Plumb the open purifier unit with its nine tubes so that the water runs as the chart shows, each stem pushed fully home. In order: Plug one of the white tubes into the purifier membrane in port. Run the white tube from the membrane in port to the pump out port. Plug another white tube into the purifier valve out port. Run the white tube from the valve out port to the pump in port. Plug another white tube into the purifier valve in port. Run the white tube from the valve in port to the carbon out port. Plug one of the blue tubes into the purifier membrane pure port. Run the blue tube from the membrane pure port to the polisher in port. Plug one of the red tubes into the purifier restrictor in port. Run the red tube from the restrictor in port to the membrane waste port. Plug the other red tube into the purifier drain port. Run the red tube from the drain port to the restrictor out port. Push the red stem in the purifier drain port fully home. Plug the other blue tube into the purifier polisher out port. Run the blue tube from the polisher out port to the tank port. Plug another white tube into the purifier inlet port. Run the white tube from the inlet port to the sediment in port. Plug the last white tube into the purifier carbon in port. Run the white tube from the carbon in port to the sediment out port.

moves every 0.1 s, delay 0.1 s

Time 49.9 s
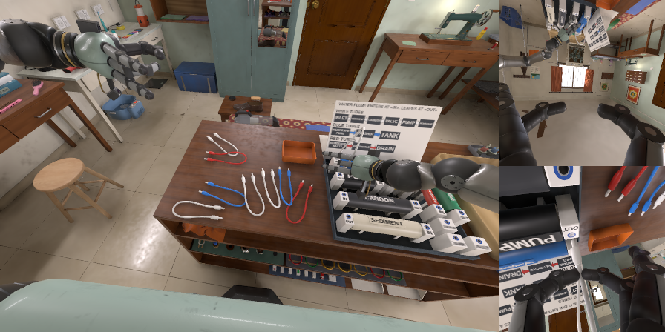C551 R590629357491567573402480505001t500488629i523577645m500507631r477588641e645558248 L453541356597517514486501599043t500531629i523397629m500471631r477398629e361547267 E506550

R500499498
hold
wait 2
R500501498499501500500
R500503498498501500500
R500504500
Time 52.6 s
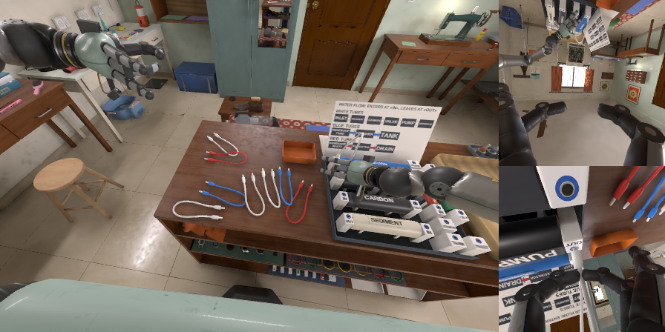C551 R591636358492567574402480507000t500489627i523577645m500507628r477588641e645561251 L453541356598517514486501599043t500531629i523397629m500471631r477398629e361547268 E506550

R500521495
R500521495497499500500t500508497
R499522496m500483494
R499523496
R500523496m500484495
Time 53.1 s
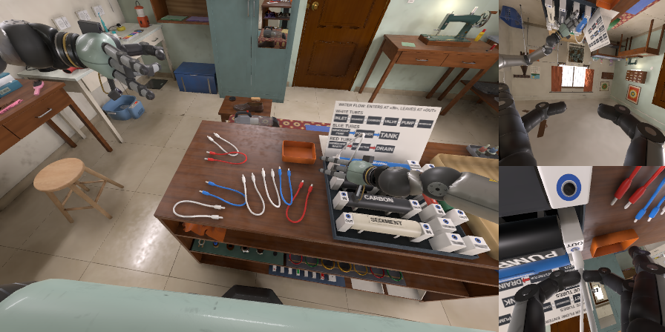C551 R591637359492567574402481506000t500490625i523577645m500508627r477588641e645561252 L453541356598517514486501599043t500531629i523397629m500471631r477398629e362547269 E506550

R499523496
R499517497m500484494
R499512496
R499507496
R499506497
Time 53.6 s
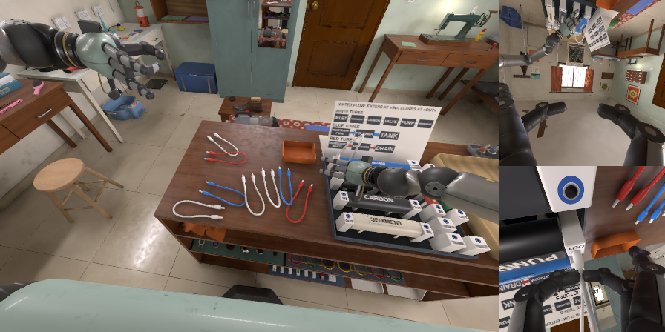C551 R591637359491568573402481506000t500489626i523577645m500507628r477588641e644561252 L453541356598517514486501599043t500531629i523397629m500471631r477398629e361547269 E506550

hold
R500507496
hold
R500506497
R500501497
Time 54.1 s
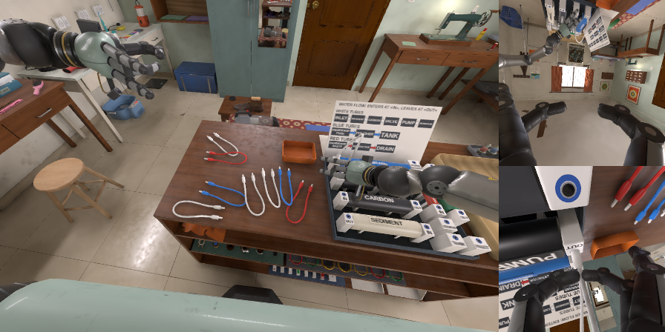C551 R591637359491568572402481506000t500489628i523577645m500507629r477588641e644561252 L453541356598517514486501599043t500531629i523397629m500471631r477398629e361547268 E506550

R500496497
R500496497t500510495m500484492
hold
Rt500509495m500486492r500501499
Rt500508495m500488493
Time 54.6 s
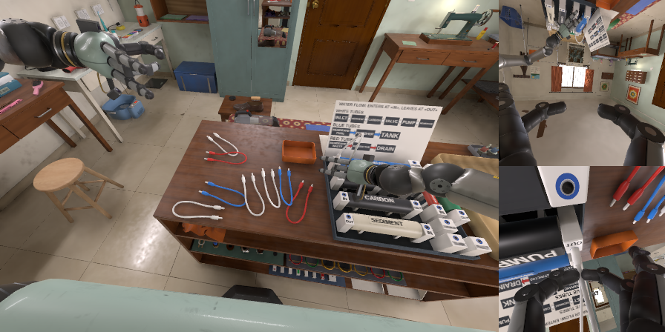C551 R590636358491569572402481506001t500488629i523577645m500506630r477587641e644560250 L453541356597517514486501599043t500531629i523397629m500471631r477398629e361547267 E506550

Rt500507497m500490495r500502499 Lt500497500m500502500
Rt500503498i500506497m500496497r500508495 Lt500494500m500505500
Rt500496499i500516491m500506499r500514490
Rt500491500i500518489m500512500r500510492 Lm500505500
Rt500491500i500517489m500513500 Lt500497500m500505500
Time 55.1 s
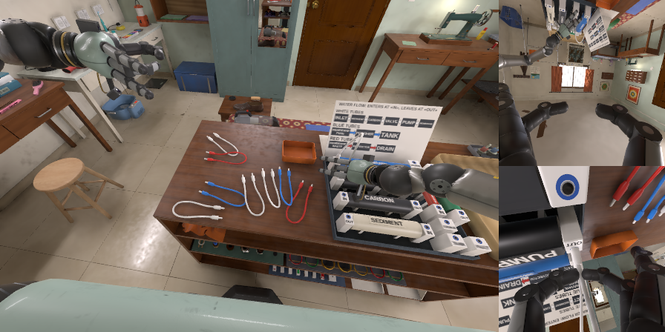C551 R590636358491569572402481506009t500485629i523589639m500511630r477595635e644561250 L453541356597517514486501599033t500526629i523397629m500475631r477398629e361547267 E506550

Rt500493500i500513490r500506495 Lm500505500
Rm500505500r500507494 Lt500498500
Rm500501500 Lt500497500
Lt500500499m500502499
Rr500503497 Lt500497499i500502502m500506498r500503502
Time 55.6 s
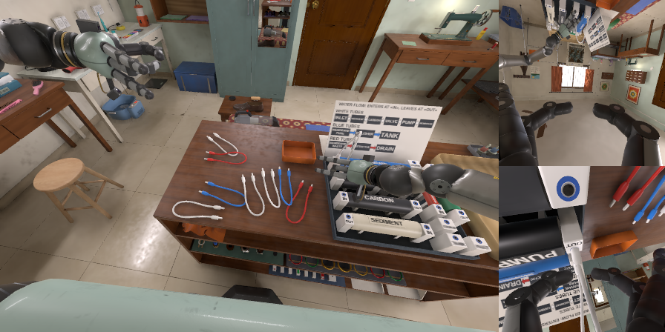C551 R590636358491569572402481506024t500478629i523602629m500520631r477600631e644561250 L453541356597517514486501599025t500523629i523397629m500480630r477398629e361547267 E506550

R501499498r500503498 L500500498499499501500t500498500i500501500m500500501r500500499
R503496491 L502505499494495502500t500498499m500503499r500501500
R505492484t500501500 L503510499489492503500t500499500i500499499m500497501r500498498
R510486483 L504512499486491503500i500496496r500499500
R513481485 L504511499485490504500i500496496r500500501
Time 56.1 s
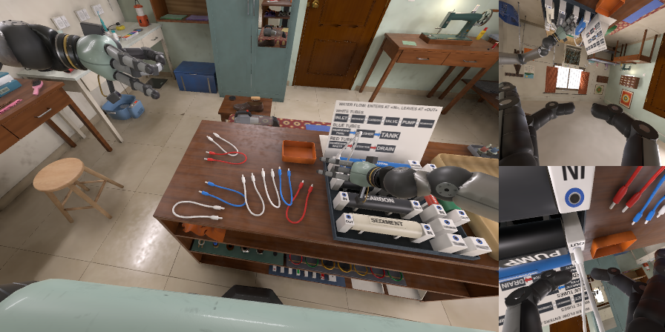C551 R592633353491569572402481506024t500478629i523602629m500520631r477602629e646559244 L454544356596522520477512597022t500522628i523401632m500482630r477399629e360547266 E506550

R515474489500499499500 L504512500486490504500i500496496r500499500
R516467492499498499500 L504512501486490504500i500498498
R515458494499498499500 L504513500485489503500
R513454495499497499500 L504513500486489503500
R512451495499497499500 L504513500487489503500
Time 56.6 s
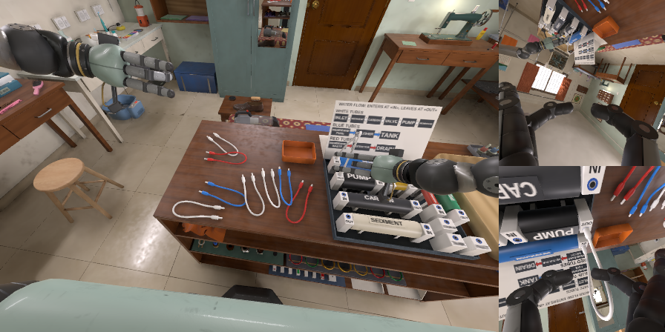C551 R600613348489569571402482503024t500479629i523602629m500520631r477603629e647554233 L456553357588536531456537582023t500522629i523401633m500481630r477398629e360547266 E506550

R511451495499497499500 L504512500487488502500e501495501
R510451495499496499500 L504512500487487501500i500497498
R507455496498495499500 L504511499488487501500
R499462497498492498500 L504513500488487501500i500496496
R489470499499490498500 L504513501487487501500
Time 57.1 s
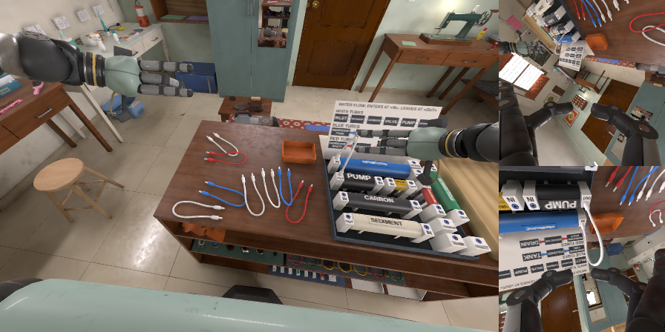C551 R604589346484571568401484493024t500479629i523602629m500520631r477603629e647550232 L458560358578546541438553558024t500522629i523399631m500480630r477398629e360546267 E506550

R479481500499487498500 L504513500487487501500
R471488501499484498500 L504512500488487501500i500499499
R468491501499483498500e498494519 L504512500489486501500
R467492501500483498500e496491520 L504512500490485500500
R466492501500483497500e496492523 L505513499491485499500
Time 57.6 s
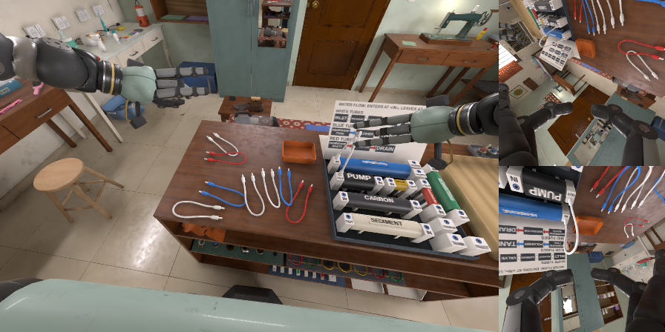C551 R588581347468573560407488466024t500479629i523602629m500520631r477603629e646546241 L460567359566557549427563526024t500522629i523397629m500480630r477398629e362544271 E506550

R466493501499483497500 L504513500491485499500
R465493501499482498500 L504513500490485499500
R466493501499482498500 L504513501490485499500
R466493501499482498500 L504513500491485500500
R466492501499483498500 L504511500492486500500e509491516
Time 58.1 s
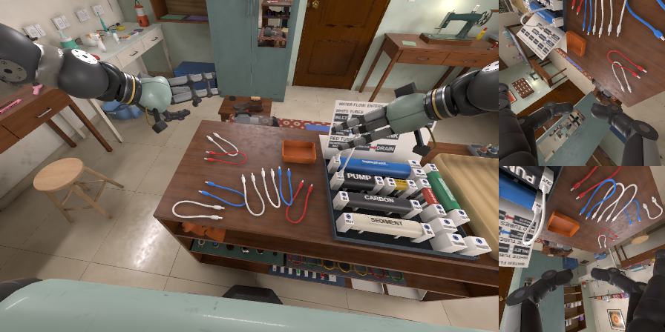C551 R571578347455576548421491440024t500479629i523602629m500520631r477603629e643543255 L462574360554564554425566497024t500522629i523397629m500480630r477398629e365541277 E506550

R466492501499483498500 L503506499495491500500e505493510
R466492501499483498500 Le503495504
R465492501500483498500 L499499498
R468493501500484498500
R480495500500490499500
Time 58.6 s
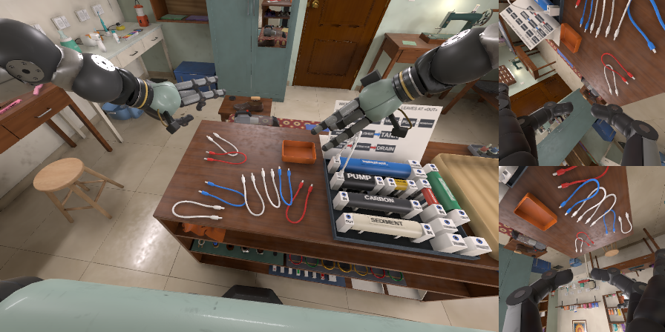C551 R552574348445578530444493418024t500479629i523602629m500520631r477603629e635537271 L463577360548567556426566484024t500522629i523397629m500480630r477398629e367539279 E506550

R493498499
R500499498500499500500
hold
hold
hold
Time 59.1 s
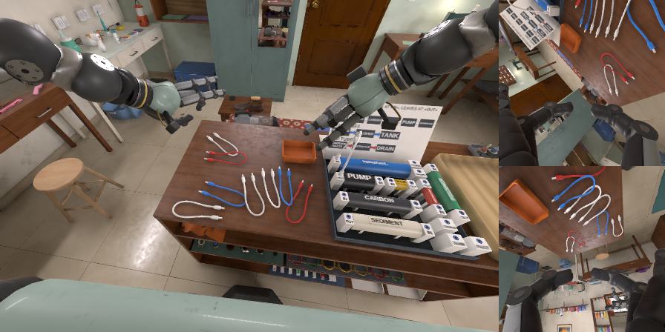C551 R549574348444579526449493414024t500479629i523602629m500520631r477603629e633537273 L463577360548567556426566485024t500522629i523397629m500480630r477398629e367539279 E506550

hold
L499500500
L499500500
hold
hold
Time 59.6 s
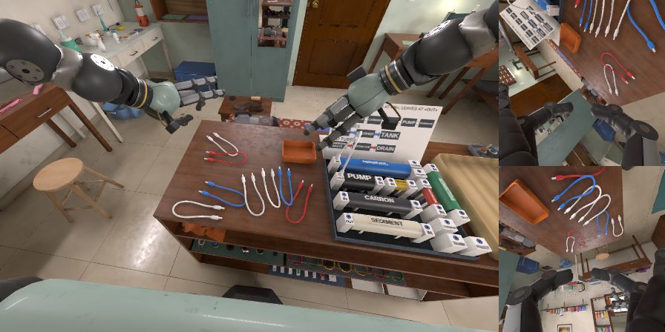C551 R549574348444579526449493414024t500479629i523602629m500520631r477603629e634537273 L462577360548567556426566485024t500522629i523397629m500480630r477398629e367539279 E506550

B498496496
B492486485
L502498498500500500500 B485473471
B478462459
L509496494 B474456452
